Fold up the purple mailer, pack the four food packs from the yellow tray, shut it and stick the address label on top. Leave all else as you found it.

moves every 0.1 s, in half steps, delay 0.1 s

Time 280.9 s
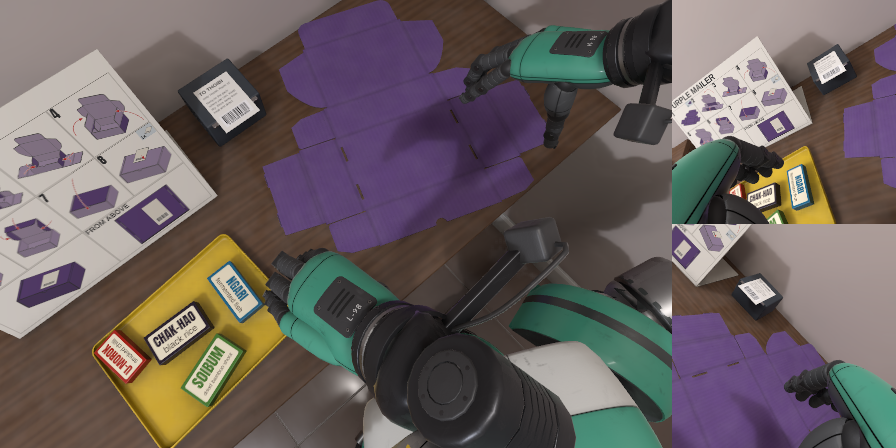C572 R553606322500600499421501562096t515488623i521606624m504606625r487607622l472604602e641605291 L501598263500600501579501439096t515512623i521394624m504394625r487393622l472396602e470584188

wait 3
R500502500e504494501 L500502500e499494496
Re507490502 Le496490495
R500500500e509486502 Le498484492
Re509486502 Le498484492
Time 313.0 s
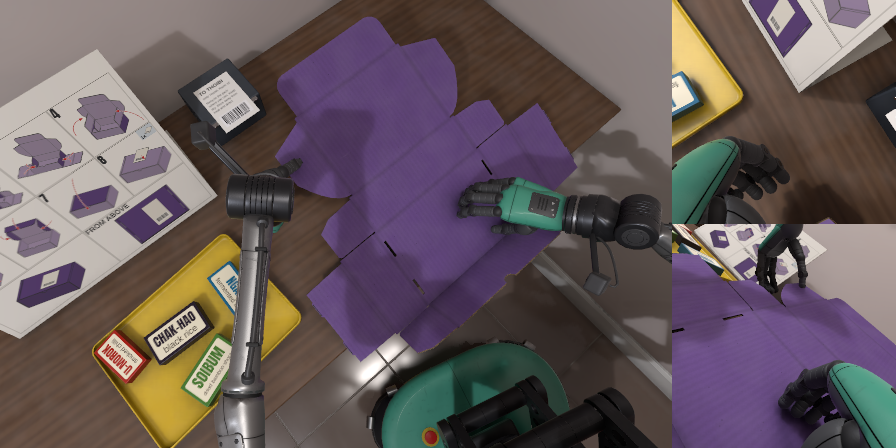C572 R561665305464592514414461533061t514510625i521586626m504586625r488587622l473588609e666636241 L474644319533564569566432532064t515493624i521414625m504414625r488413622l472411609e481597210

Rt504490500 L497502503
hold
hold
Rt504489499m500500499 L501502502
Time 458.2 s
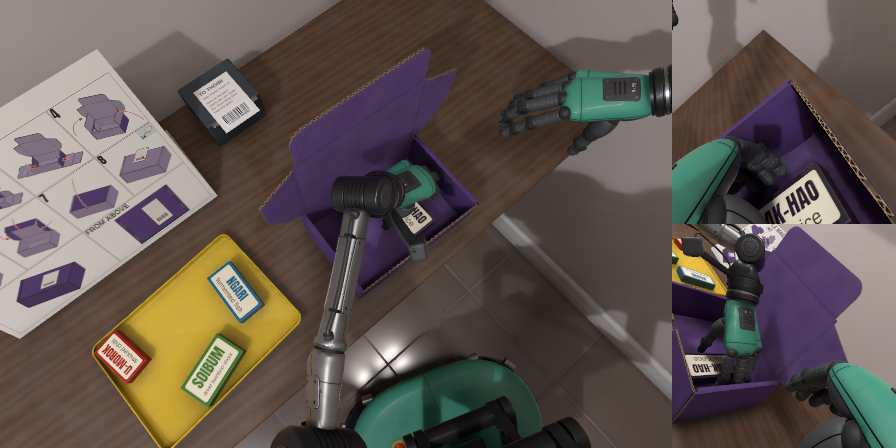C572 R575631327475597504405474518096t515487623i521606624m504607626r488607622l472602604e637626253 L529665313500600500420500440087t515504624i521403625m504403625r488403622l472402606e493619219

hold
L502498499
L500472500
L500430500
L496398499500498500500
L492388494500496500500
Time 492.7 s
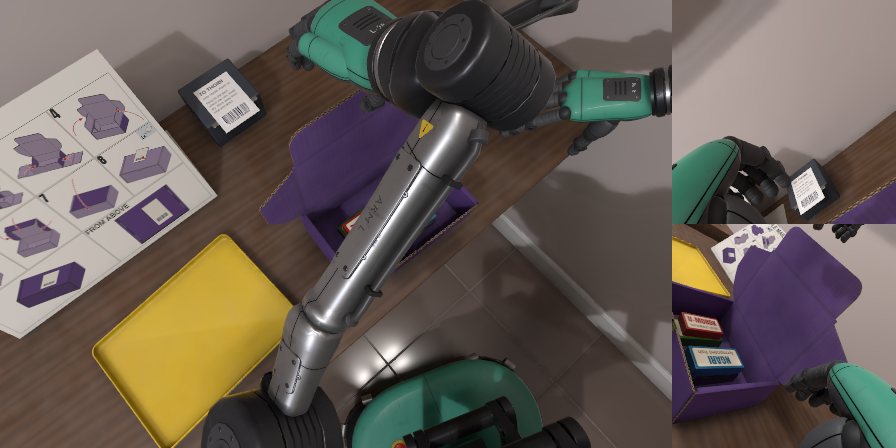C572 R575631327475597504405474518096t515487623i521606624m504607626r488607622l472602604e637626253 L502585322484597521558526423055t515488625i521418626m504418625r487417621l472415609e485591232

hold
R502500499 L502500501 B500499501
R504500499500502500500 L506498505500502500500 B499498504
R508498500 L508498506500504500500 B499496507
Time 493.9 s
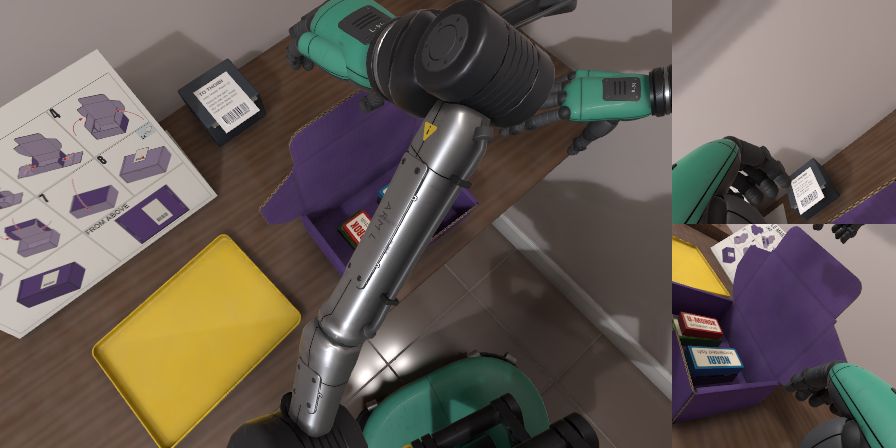C572 R575631327475597504405474518096t515487623i521606624m504607626r488607622l472602604e642628256 L502585322484597520558525423055t515488625i521418626m504418625r487417621l472415609e493589227

R524498497500510500500 L523498520500510500500 B496487525
R522498496500510500500 L521498521502510499500 B496486525
R522500498500510500500 L519502523502510499500 B495486525
R522500498500510500500 L521500523501510502500 B496486525
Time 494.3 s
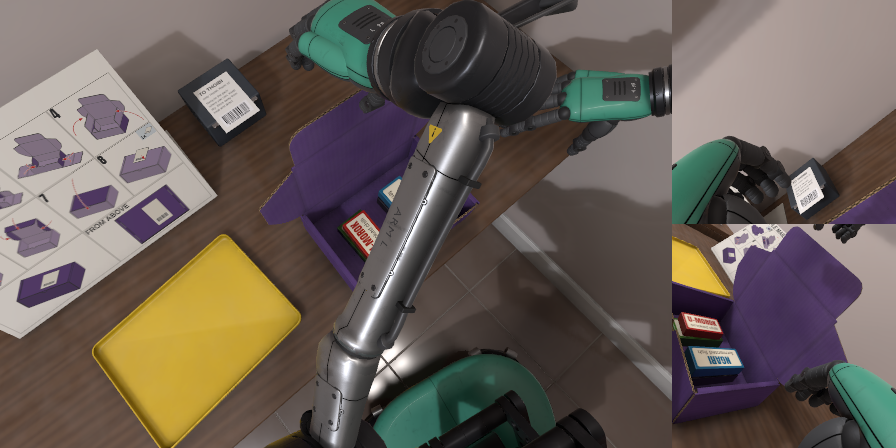C572 R575631327474597505405474518096t515487623i521606624m504607626r488607622l472602604e645629258 L502585322485597520558525423055t515488625i521418626m504418625r487417621l472415609e498588224

R522500498500510500500 L523498522500510500500 B496487524
R520498498500508500500 L521498523500510500500 B496487524
R520500498500508500500 L519500522500508500500 B496488523
R518498497500508500500 L518498518502508499500 B496489521
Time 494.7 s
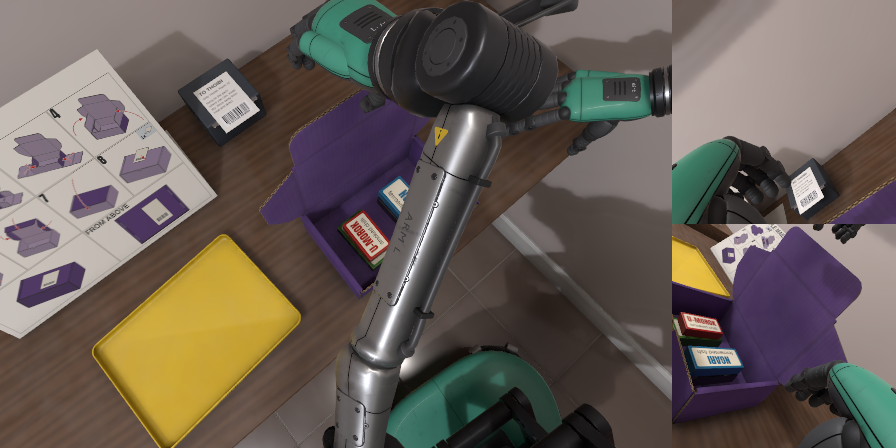C572 R575631327474596505405474518096t515487623i521606624m504607626r488607622l472602604e648630260 L502585322484597520558525423055t515488625i521418626m504418625r487417621l472415609e503586221

R518500499499508498500 L515500516502508499500 B497490518
R514498498500506500500 L513500515502508499500 B497490517
R512500499500506500500 L512498513500506500500 B497492515
R510500499 L510500512500504500500 B497494512
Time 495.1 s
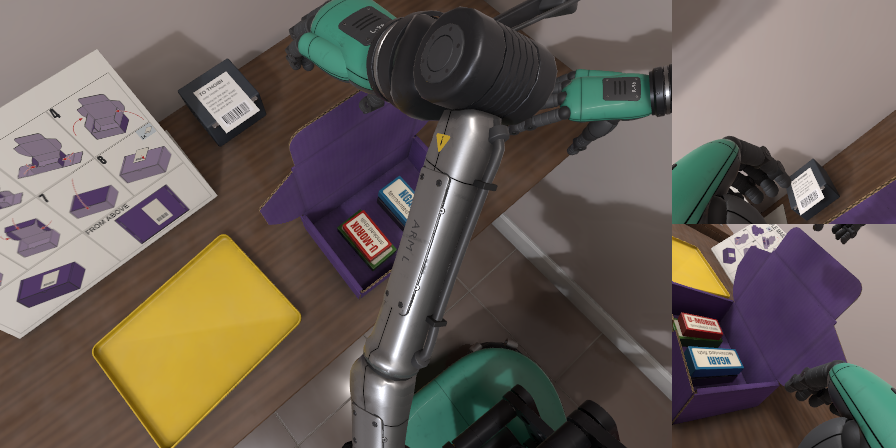C572 R575631327474597504405474518096t515487623i521606624m504607626r488607622l472602604e650631262 L502585322484597520558525423055t515488625i521418626m504418625r487417621l472415609e507586219

R508498500500504500500 L508498506 B499495509
R504498499 L503500503500502500500 B499496507
hold
L501500502
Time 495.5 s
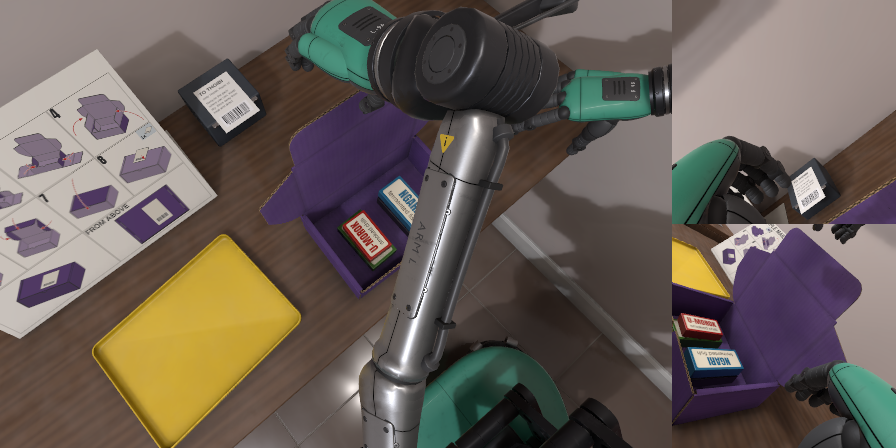C572 R575631327474597504405474518096t515487623i521606624m504607626r488607622l472602604e651631262 L502585322484597520559525423055t515488625i521418626m504418625r487417621l472415609e509585219

R501498498
hold
hold
R500500500
hold
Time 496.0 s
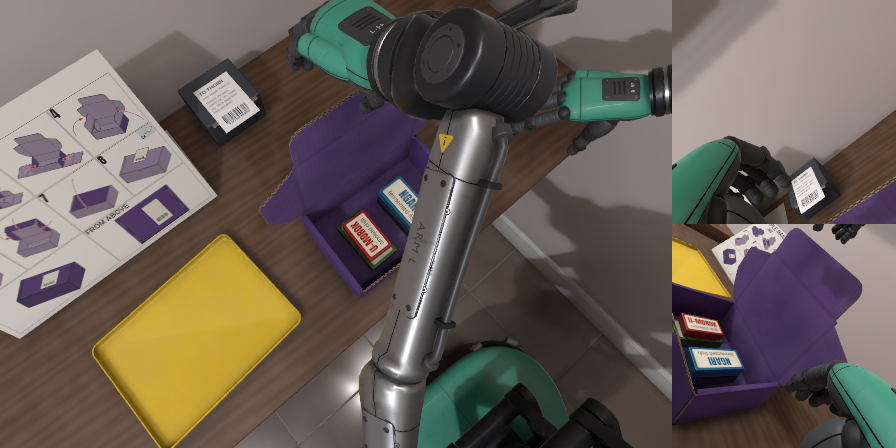C572 R575631327474597504405474518096t515487623i521606624m504607626r488607622l472602604e651631262 L502585322484597520558525423055t515488625i521418626m504418625r487417621l472415609e509585219

hold
R474510489497510488500t500505502i500492502m500497500r500497500l500497502 L501520498t500497500i500503500m500503500r500503500l500503500
R448522480491522478500t500510502i500487502m500491500r500491500l500492504 L502542499t500492500i500508500m500508500r500508500l500508500
R431530472490528472500t500513501i500485501m500488500r500488500l500490505 L502556499500502500500t500488500i500512500m500512500r500512500l500512500
R431528472490528472500t500512500i500489500m500489500r500489500l500490504 L500556500t500489500i500512500m500512500r500512500l500512500
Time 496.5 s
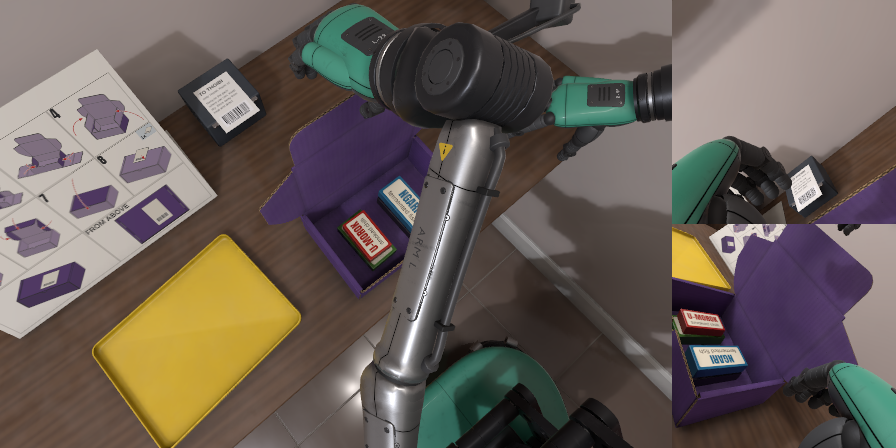C572 R569634324484599503405484528088t515495625i521595626m504600626r488601622l472596607e647631264 L502590322484597520558525423045t515483625i521424626m504424625r487423621l472421609e509589218

R433528472490528472500t500509500i500490500m500489500r500488500l500490502 L501556498502502499500t500489500i500513500m500512500r500512500l500512500
R436530475490526472500t500510500i500490500m500488500r500488500l500494501 L501554498t500491500i500506500m500505500r500505500l500505500
R441536476490524474500t500505500i500496500m500488500r500489500l500497500 L503554497502502501500t500496500i500505500m500505500r500505500l500505500
R448540480492522479500i500497500m500495500r500495500l500498499 L503552497505502503500t500500499m500501500
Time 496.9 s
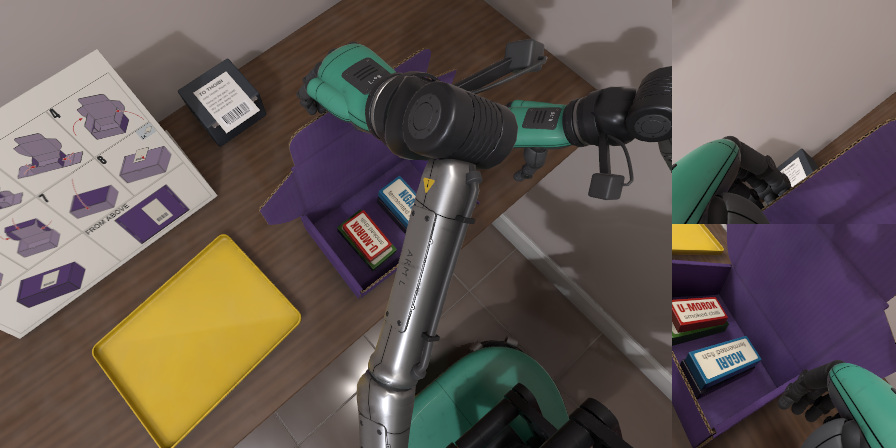C572 R557640318504600496411506545060t515509625i521582626m504585626r488585622l472585610e635630267 L502602322484597521557526422019t515470625i521437626m504436625r487435622l472433609e508596215

R467540487494514487500t500503500m500497500r500497500 L504548493513500509500t500493498i500506499m500503499
R486536494 L506536492519500513500t500498500i500501500m500501500
R499524498t500504500 L508522491t500496499i500502499m500501500
Ri500497500m500499500 L505508496505500503500t501492497i500505498m500503499r500507500l500501500
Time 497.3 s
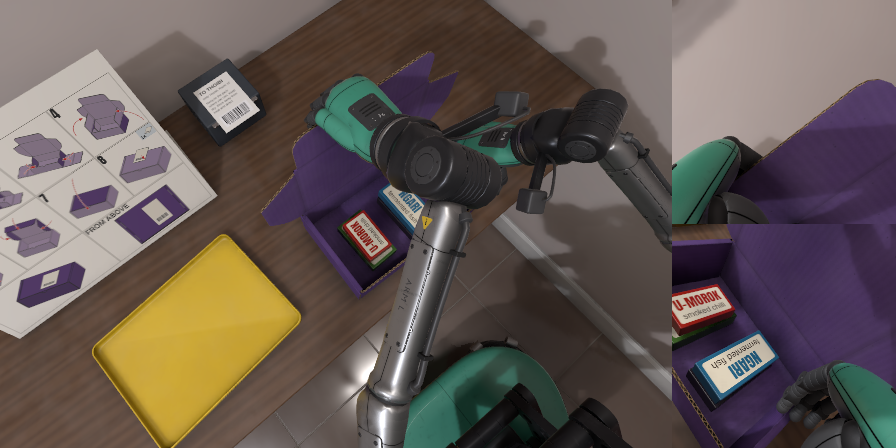C572 R551647316512599492416514552054t515511625i521581626m504580625r488581622l472582609e631630267 L503610321479594528555535424012t515467624i521441625m504439625r487438622l472436609e507602210

Rt500510499i500493499m500497500 Lt501493498m500502499
Rt500501500i500500499m501500501
Ri500503500 Li500501500l501501500
Rt500496500 L500502500502500501500t500497499r500501500
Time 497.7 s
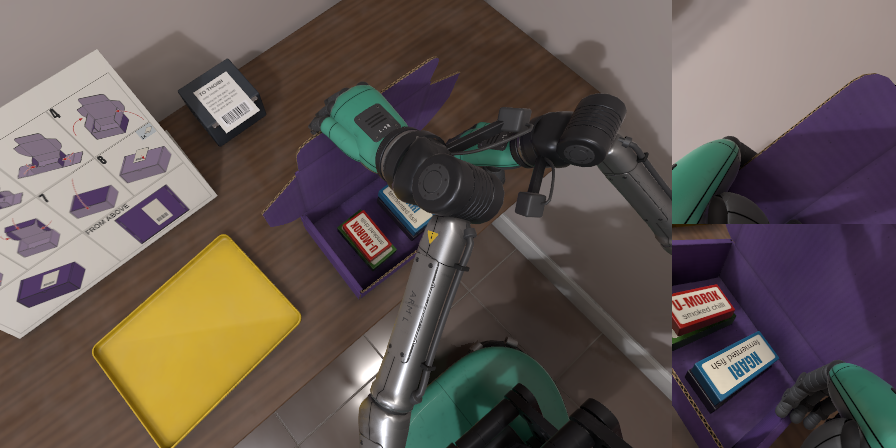C572 R551648316511599493416513552045t515518624i521576625m504579624r488581622l472583609e632630267 L503610320478593530555537425006t515464623i521446623m504441624r487444622l472436609e507604209

R504510499 L501502498513500509500t500498500i500499501
R504512499m500501502 L505504494526500517500t500500501r500501500e485524471
L506504492531500522500t500501501i500498501m500500501
R503512497 L506506492534500523500t500501500
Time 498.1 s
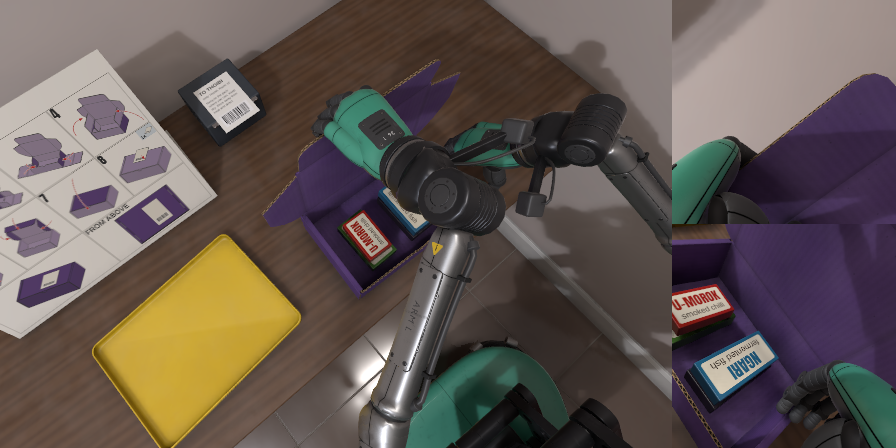C572 R551648316511599494416512552051t515514624i521580626m504579624r488581622l472583609e632630267 L504610320471587540551549430009t515466624i521445624m504441624r487445622l473437609e505607204

L505508494534498523500
L505508496536498525500i500499500m500499500
Rm500502502 L501508498536498525500t500499500
L500508500535500525500i500499500
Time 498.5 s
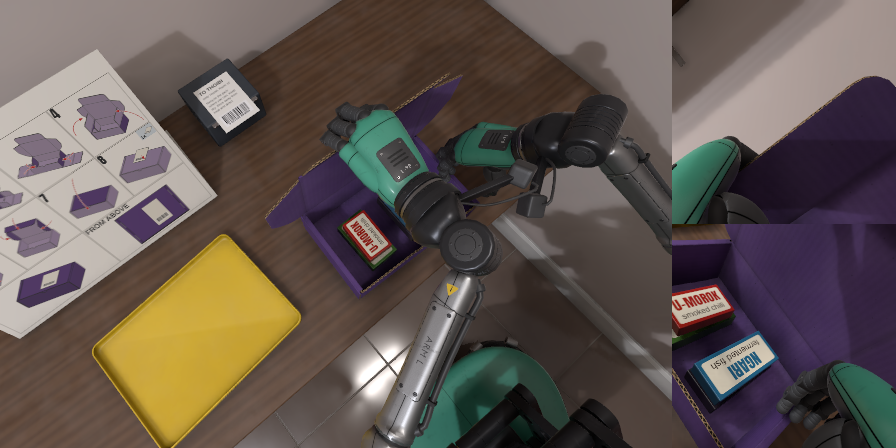C572 R551647316510599494416512553051t515514624i521580626m504579625r488581622l472583609e632630266 L504610319458570558541572444012t515469624i521443625m504440625r487446622l473437609e505614198

L499508502535500525500t501500500e503518482
L497510503536498525500e505514488
Rm501502502 L495510506536498525500
L492512509536498525500
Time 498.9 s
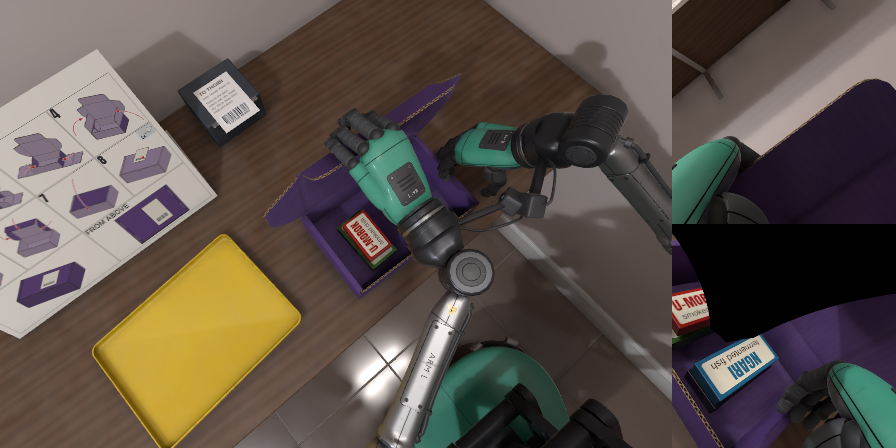C572 R551647316510599494416512553051t515514624i521580626m504580625r488581622l472583609e632630266 L504609319448547571528588462014t515469624i521442625m504439625r487446622l473437609e505617195

Rm501502503 L491512513536500525500t500497500i500498500r500493500l500499500
L491512513536500525500
Rm500502502 L491510513536498525500r500494500
L491508513535498525500
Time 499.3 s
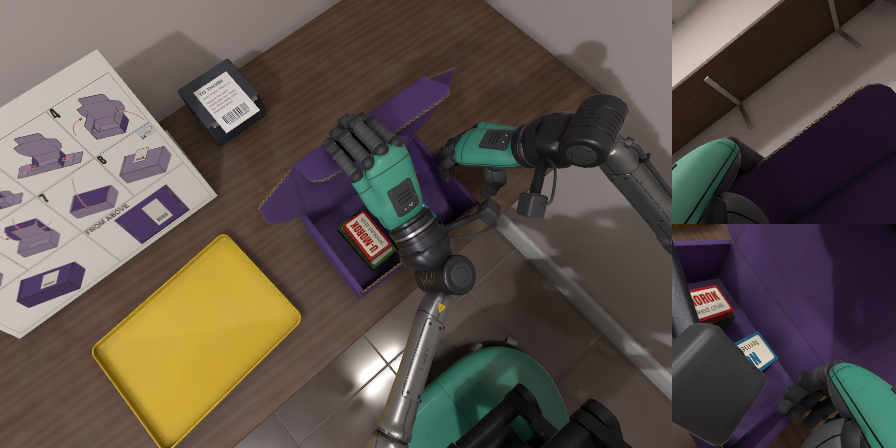C572 R551647316510599494416512553051t515514624i521580626m505579626r488581622l472583609e632630266 L503610321443520579512598484013t515468624i521441625m504439625r487440622l473435609e509617198

L493506510524500518500t501499500i500499500
hold
Lr500505500
Rm500503502 Lr501500500
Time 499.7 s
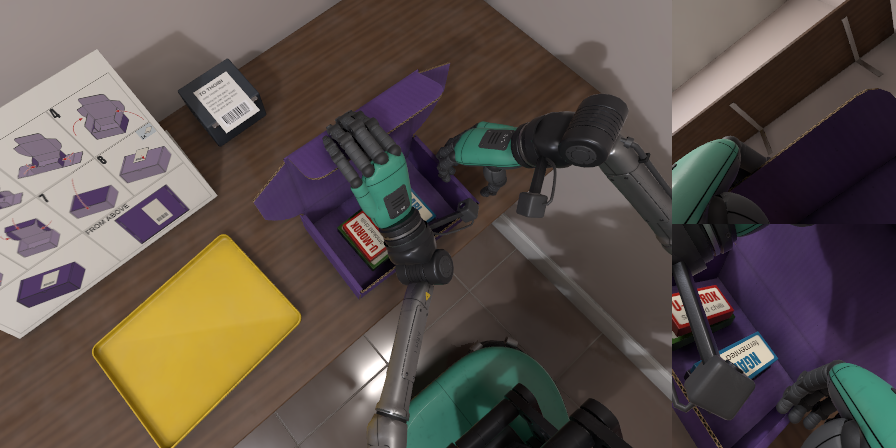C572 R551647316510599494416512553051t515514624i521580626m504579625r488581622l472583609e632630266 L502610322441504581502600496014t515469624i521440625m504439625r487438622l473435609e511616201

Lr500499500
R509500502t500505500i500495500m500495501r500495500l500493500 L500498500494498493500t500500499i500499500m500499500r500497500
R519470507494502502500m500495500 L506492492475498480500t500503500i500496501m500496501r500495500l500497500
R528444517490508509500t500505500i500495500m500494499r500495500l500494500e498494509 L510486485460498470500t500507500i500492500m500492500r500492500l499494500e474510462
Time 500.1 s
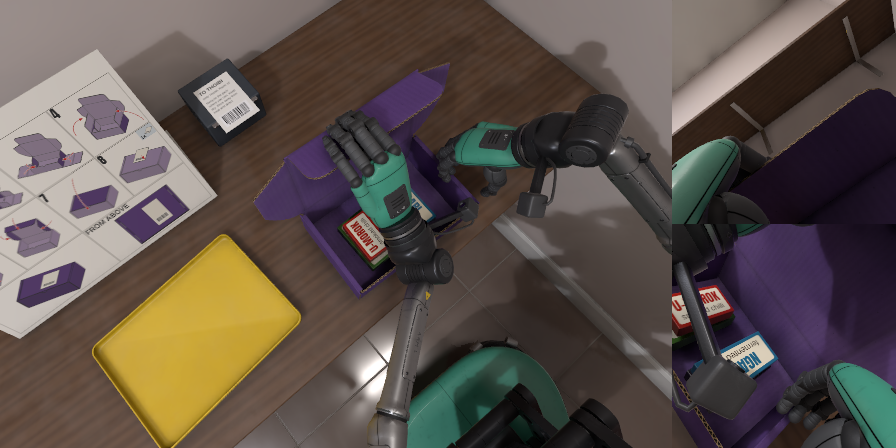C572 R552647316511599493416513552046t515516624i521577626m504578626r488578622l472578609e632630267 L502610322441509580505600493015t515468624i521439625m504439625r487438622l473435609e509618199

R527436528485514519500t500504500i500494500m500495499r500495500l500496500 L513482480454500465500t500508500i500491500m500491500r500492500l499493500e476506469
R524450532481518527500t500504500 L518472476457500469500t500506500l500495500e482500480
R521464536479520529500t500502500i500498500m500499500r500497500 L526452467465500475500e486496487
R521468536479522529500t501513497i500493498m500496499 L533430455476502482500e485490492
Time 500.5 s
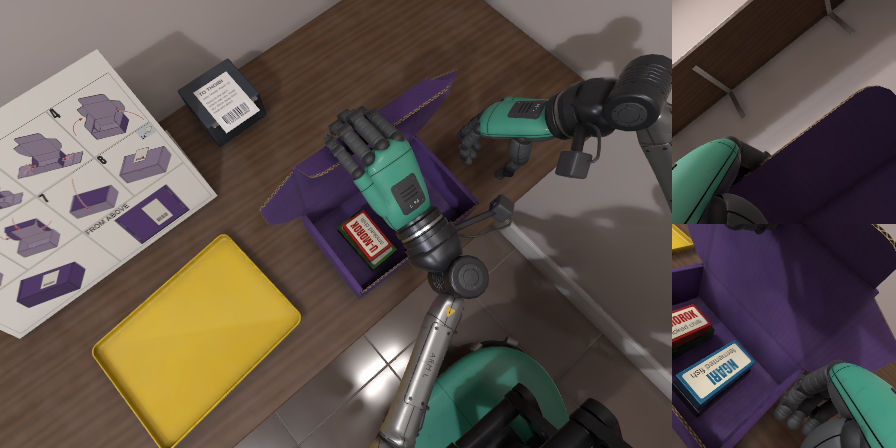C572 R557636322495598482420507560035t515522624i521571626m504571625r488572622l472573609e632629268 L505607317447545572527589464032t515476624i521430625m504430625r488429622l472427609e505618194

R520470534479522529500t500501500i500499500m500499500 L535410442488502489500e483490492
R520470534480522531500i500501500 L515420437492504486500e477490484
R520472532480520531500 L476452438488508468500l500501500e465490465
R520472532480520531500 L437486443482514453500
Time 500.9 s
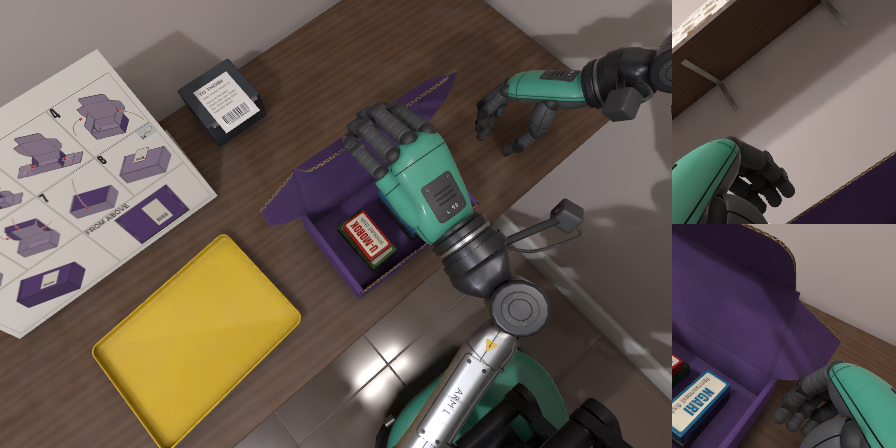C572 R560629328472591471429501571031t515524624i521570625m504570625r488571622l472573609e631630267 L511592306455557568535582455033t515477624i521429625m504429625r488429622l473426609e501616191

R518472532479522529500 L418510449480516447500
R516470535479522529500 L414520455480518445500
R515468537479522529500 L415524458480518445500
R510462541481520528500 L415524458479518444500
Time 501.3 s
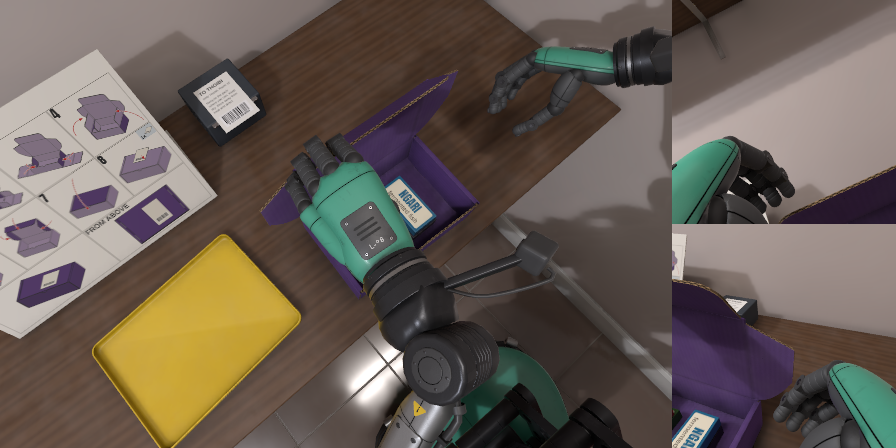C572 R562623335449578464440499580032t515523624i521570625m504570625r488571622l472573609e629630267 L496595295487577562555558440033t515477624i521429625m504429625r488429622l473427609e491613177

R498456549484518523500 L415526458477516444500
R478450554490512515500 L413526459480516445500
R458450554498502501500 L413526465480516445500
R442454552507492488500 L415526487482512447500
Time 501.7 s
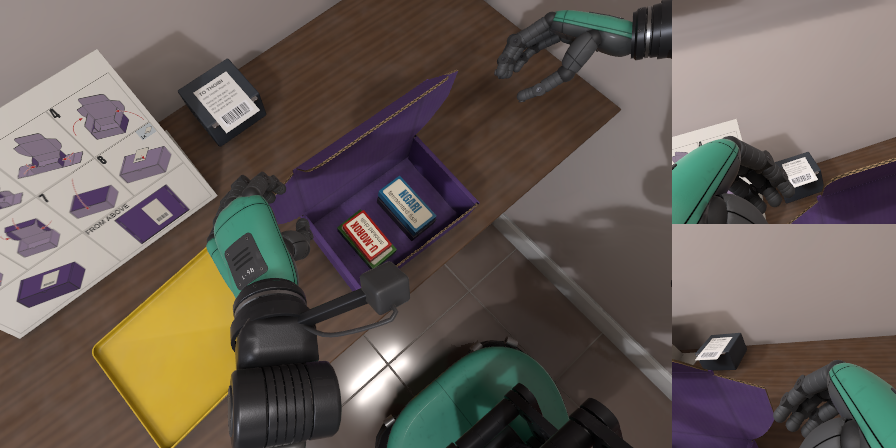C572 R560614345435566462449499586032t515523624i521570625m504570625r488571622l472573609e624623274 L480600287524583550563526427033t515477624i521429625m504429625r488429622l473427609e486608169

R433456549513488480500 L424522531485502455500
R443466540511488480500 L444518552488496468500
R469482522 L476510538493496483500
hold
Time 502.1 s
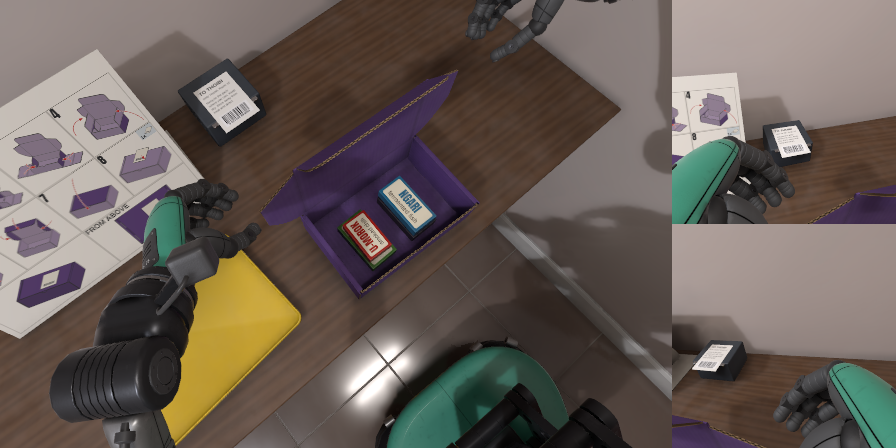C572 R548607353447576462442501582032t515523624i521570625m504570625r488571622l472573609e618609284 L467604291549577542565500424033t515477624i521429625m504429625r488429622l473427609e486603180

L504498499
hold
R500500500502500499500
hold
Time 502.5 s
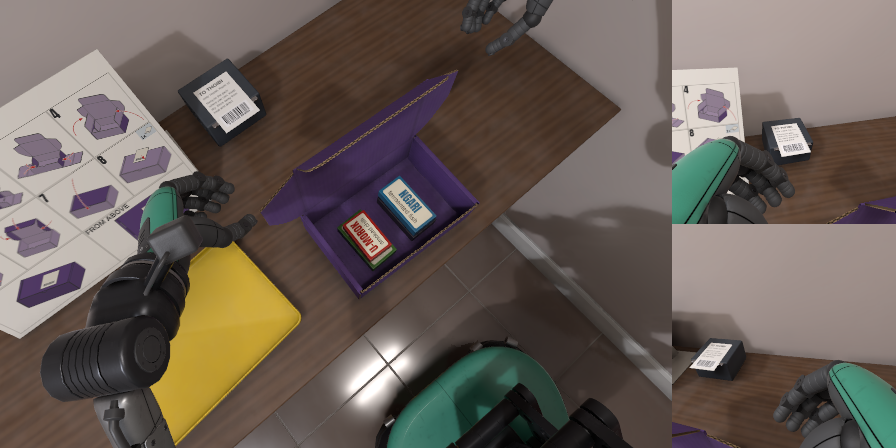C572 R548606353447576462442501582032t515523624i521570625m504570625r488571622l472573609e618609284 L468604292549577542565500424033t515477624i521429625m504429625r488429622l473427609e486603180

hold
L501500502
hold
hold
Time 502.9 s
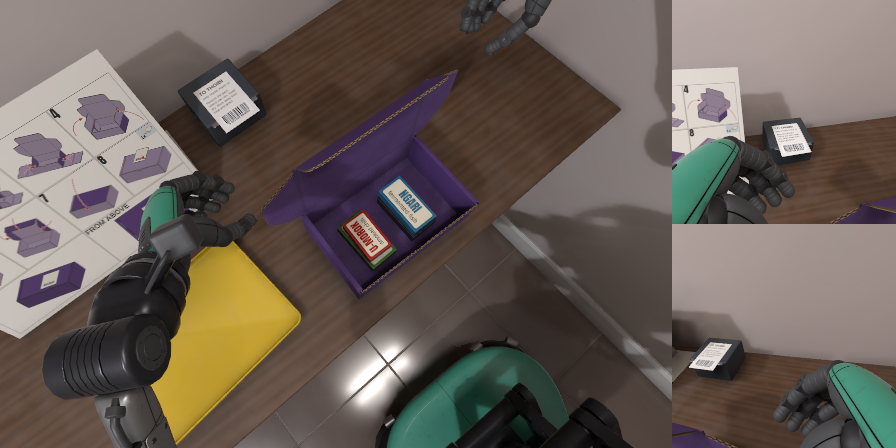C572 R548606353448577463442500582032t515523624i521570625m504570625r488571622l472573609e618609284 L467604292549577542566500424033t515477624i521429625m504429625r488429622l473427609e486603180

hold
R480528487t500505500i500496500m500495500r500495500l500495500 L519528515500498500500t500495500i500504500m500505500r500505500l500504500
R462554476 L538554529501496502500
R459562473t500505500i500496500m500495500r500495500l500495500 L543562531i500504500m500505500r500505500l500505500e516526504
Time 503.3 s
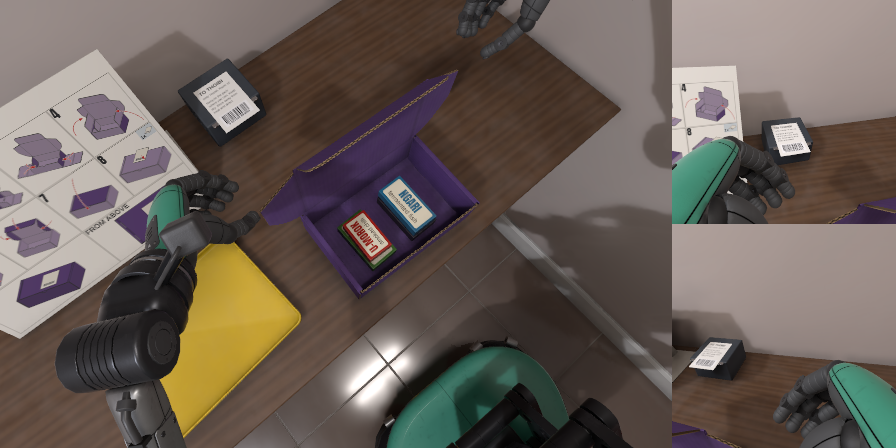C572 R546610352448577463442500582028t515525624i521568625m504568625r488569622l472570609e618610283 L470608294548577542566500425029t515475624i521431625m504432625r488432622l473429609e487604180

R469546480t500504500i500496500m500495500r500495500l500495500 L532546524502498499500t500496500i500504500m500505500r500505500l500505500e511516503
R476536482t500504500i500496500m500495500r500495500l500495500e509518489 L525536520i500504500m500505500r500505500l500506500
R478528483t500504500i500496500m500495500r500495500l500495500e512514492 L522528517t500496500i500504500m500505500r500506500l500506500
R489518491t500504500i500496500m500495500r500495500l501495500 L513518509t500496500i500504500m500505500r500506500l500506500
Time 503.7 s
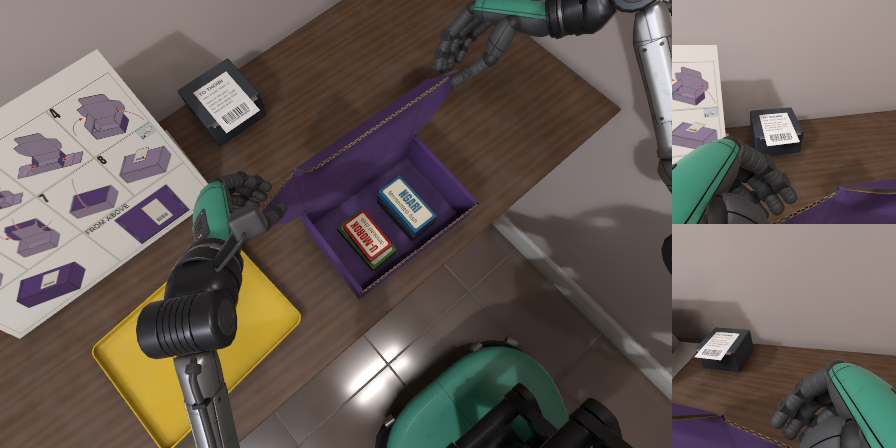C572 R539620347448577463442500582015t516531624i521563625m504561625r488561622l472563609e618616279 L476618300548576543567500426017t515470624i521437625m504439625r488439622l473437610e490609182

R495506497t499504500i500496500m500495500r500495500l501495500 Lt500496500i500504500m500505500r500506500l500506500
Rt499504500i500496500m500495500r500494500l500496500 L500500500t500496500i500504500m500505500r500506500l500506500
Rt500504500i500496500m500495500r500494500l500496500 Lt500496500i500505500m500505500r500506500l500506500
Rt500505500i500495500m500495500r500494500l500496500 Lt500496500i500505500m500505500
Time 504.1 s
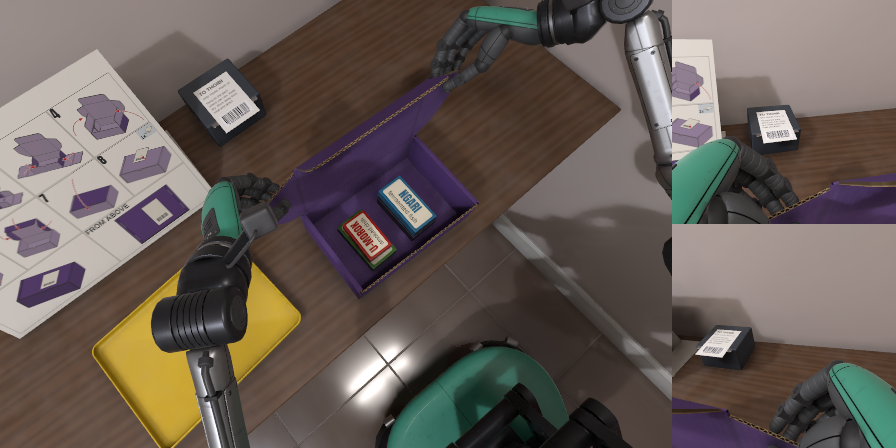C572 R538621347448577463442500582005t515536624i521558625m504554625r488554622l472558609e617617278 L477619300548576543567500426006t515465624i521442625m504445626r487446622l472445610e490609182

Rt500505500i500495500m500496500l500496500 Lt500496500i500505500m500505500
Rt500500499i500495500m500499500r500499499l500497500 Lt500496500i500505500
Rt501509498i500497499m500497499r500498499l500496500 Lt500494498i500503499m500503498r500503499l500503500
Rt503524490i500490495m500493496r500496498l500496500 Lt502478491i499510495m500506496r500504499
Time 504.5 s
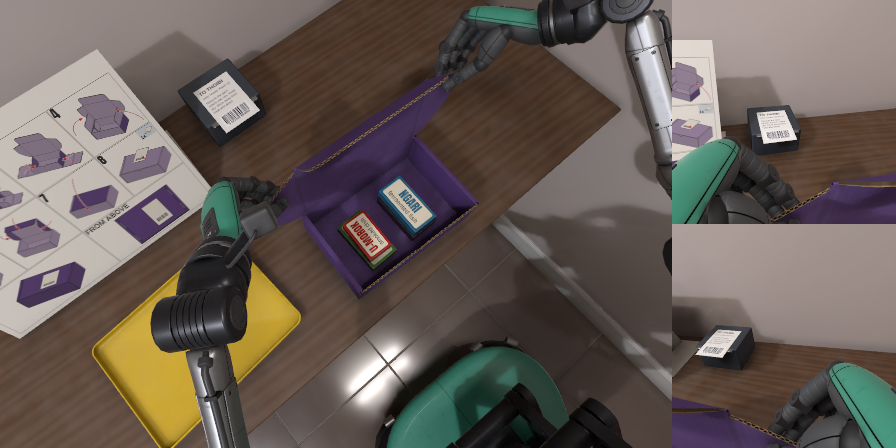C572 R538621347448577463442500582000t515537625i521552625m504552626r488552622l472553609e617617278 L477619300548576543567500426000t515462625i521447626m504448626r487449622l472447610e490609182

Rt505537481i499484491m501490494r501495498 Lt505465481i498517491m501510494r501506498
Rt505540477i498481490m501488493r501494497 Lt505462478i498520490m501512493r501506497
Rm501487493 Ll500502500
Rt505538478 Lm500512494
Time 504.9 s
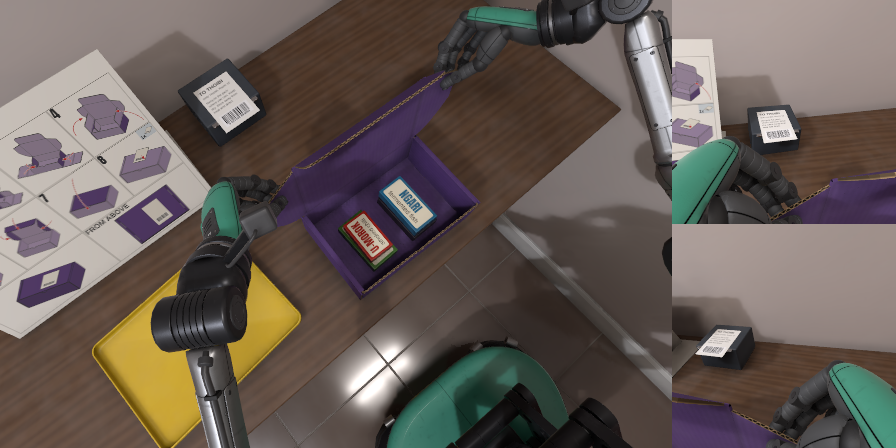C572 R538621347448577463442500582000t516540624i522552625m505552625r488551621l472550609e617617278 L477619300548576543567500426000t516460624i522447625m504449625r487450621l472450610e490609182

R504496499i497480490 L501496498
L501496496i498521489
hold
hold
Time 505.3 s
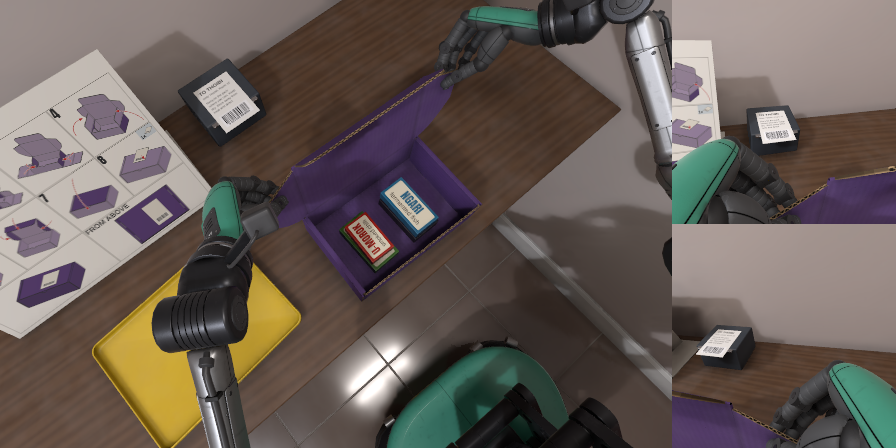C572 R538621347447576463442500581000t516540624i521552625m505552625r488551621l472550609e618617278 L477619300548576544567500426000t515460623i520447625m501449625r487451621l473451610e490609182

hold
R507498490502514501500 L504498493501490502500
R513498480502530501500 L511498486503480503500
R517498472503538503500e531552456 L517498480503474503500
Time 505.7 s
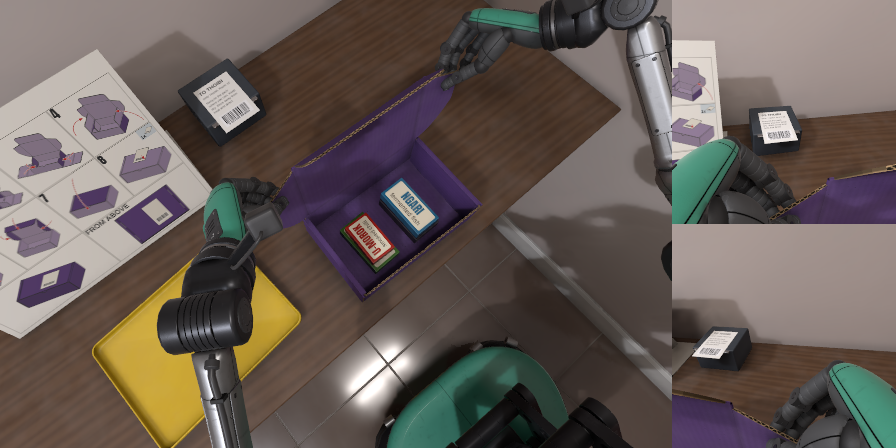C572 R539621346445576467447499585000t516541624i521553625m505552625r488551621l472550609e618618277 L478619300545576546570501428000t515460623i520447625m501449625r487451621l473451610e490610181

R514500471503538503500e536544460 L519498480503472503500
R509502472503536503500e530538462 L521500486504470501500t505464479m504512493
R505502474503534503500e525530465 L524502489504468501500
R502504472501532504500e524526470 L526502490504468501500
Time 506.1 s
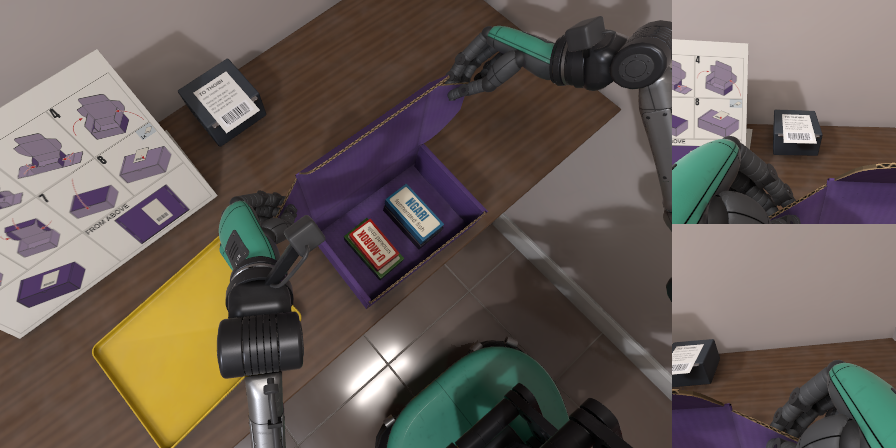C572 R542621341436576487474495596000t516541624i521553625m505552625r488551621l472550609e626629267 L481619296532575557584505446000t515459623i520447625m501449625r487451621l473451610e493615175

R500506471502532506500e520524467 L529504492504468501500
R497508470502532506500e514522469 L531504491506468498500
R495508468501532504500t504537479i498479489e512520471 L531506493506468498500
R493512471499530504500e506518471 L532508495506470500500m504512493r501502499
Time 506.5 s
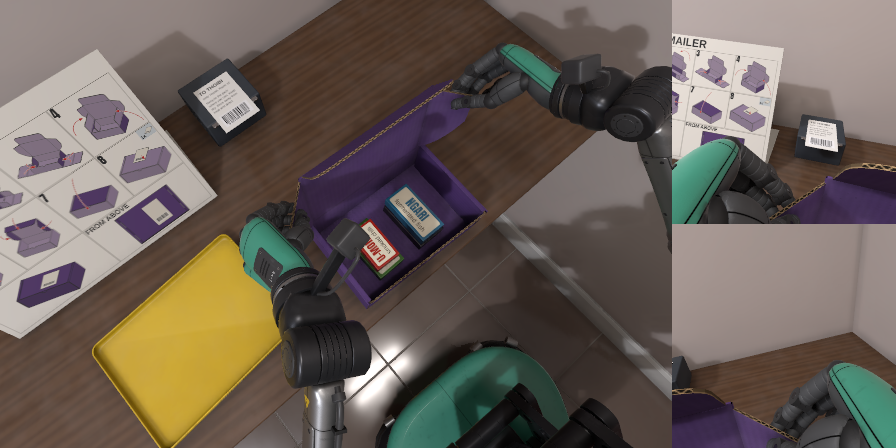C572 R543620337432573504497492600000t516541624i521553625m505551625r488550621l472550609e630633261 L485619294517573566594508468000t515459623i520446625m502450625r487452620l473451610e497620175

R492514473500528506500i498478488m500487492r501497499e504516472 L531508499506472500500
R490516474500526506500e506512477 L531510499506474500500
R488516472502526506500e510510485 L532512501506474498500t504465480i499524488
R488518474502526506500r500499500e506508486 L532512501506474498500t503465480r500500501
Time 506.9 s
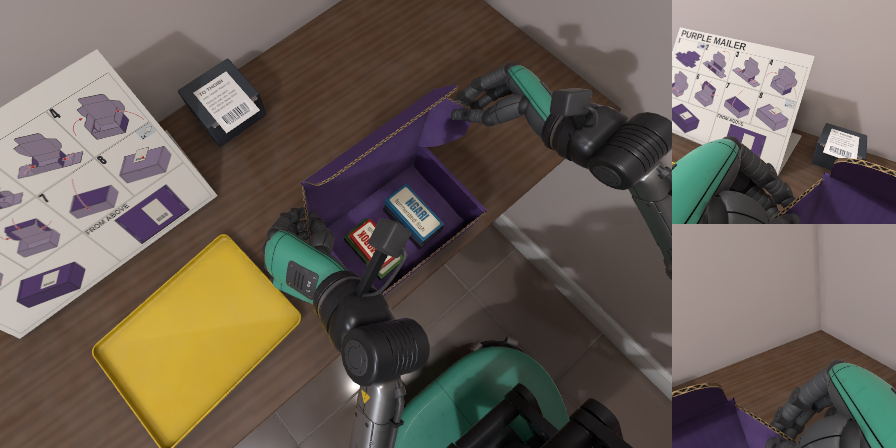C572 R543621332431570519518490598000t517541624i521553625m508551625r489548620l472550609e632636257 L488619292502569572599510488000t516459623i520445625m502450624r488453620l473451610e503625178

R488520474502526506500e498510480 L532514501506474500500r500502499
R490524472500524508500e498510478 L535518500509474502500
R488528468503524510500r500498499e505510480 L537522498511476501500
R488532468503524510500e507508481 L539526497511476501500
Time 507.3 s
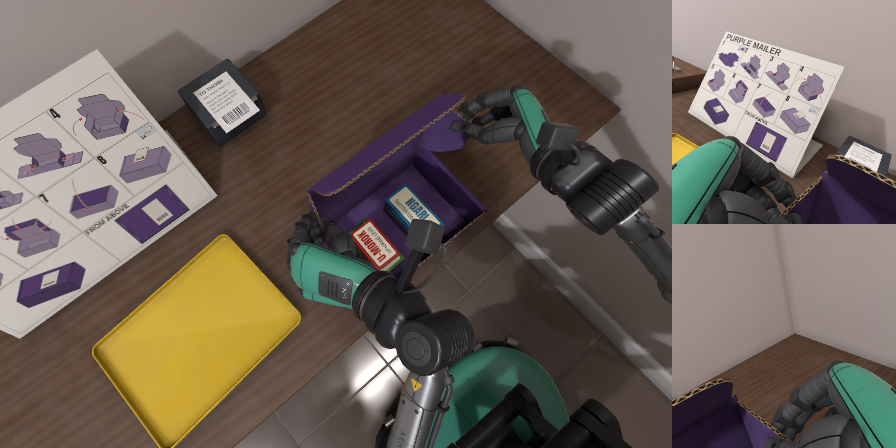C572 R543622327432564535537489592000t518541624i521554625m508552625r488547620l472550609e633638253 L493621291486564576599511509000t517459623i521445626m502451624r488455619l473451610e510629180

R491536469503522510500e503510474 L539530497511480501500
R496544472505512509500e516512468 L538538493509490502500t500465480i498524488m503511494
R502554472506502507500t503538477i498479489m497489494e534514465 L534548488507500504500
R507560475507496504500e546510466 L531554485506506505500i498526487m502511494
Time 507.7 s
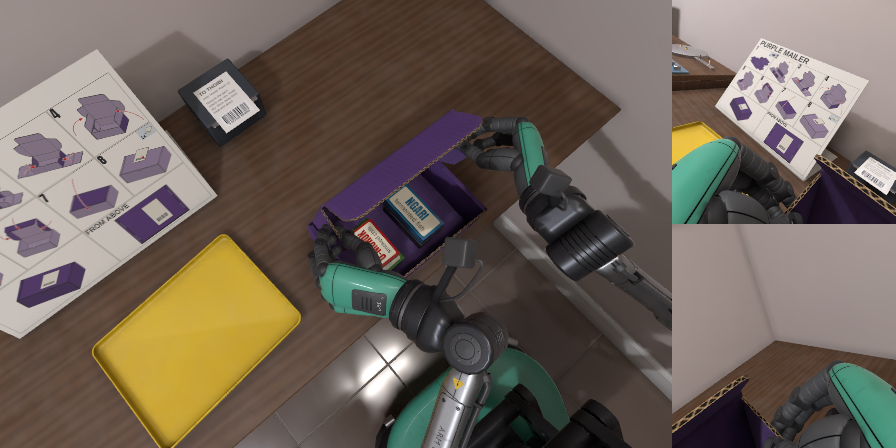C572 R544625322432557546548488587000t518541624i521554625m508552625r488546619l472550609e634639249 L497624288476557578597512521000t518459623i521444626m505448625r488455619l473451610e514632180

R509560474507494504500e549506467 L527552486506508507500t498466480m498511494
R507560475507494502500e547504469 L525552484506508505500
R508560477506492500500 L522558483506510505500
R507562481504490499500t501536479i498476489m501490495 L519562486503510503500i499525487m500512493
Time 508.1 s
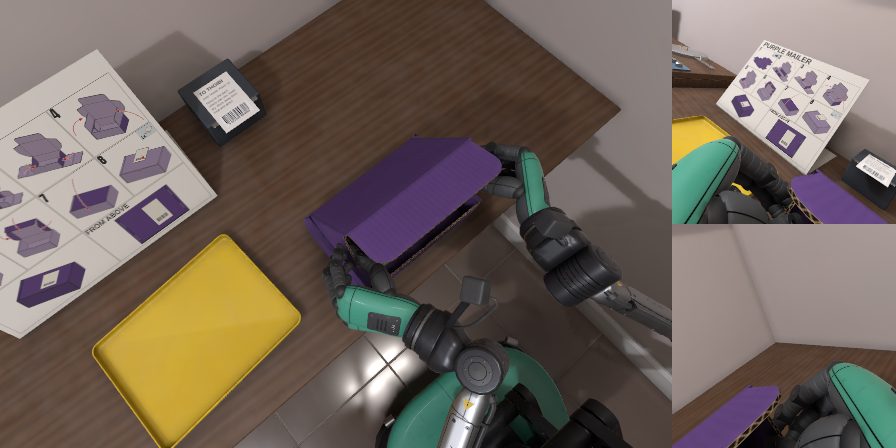C572 R548636317429550549547483586000t519542623i521556625m504550624r488546619l472550609e646641241 L502634283474550583597517520000t517459623i520445625m504448625r488455619l473451610e516635169

R504560486501488498500i498475488 L514560492499512504500
R498544492501490498500 L508542500
L506524505m498511494
R492514500497496497500
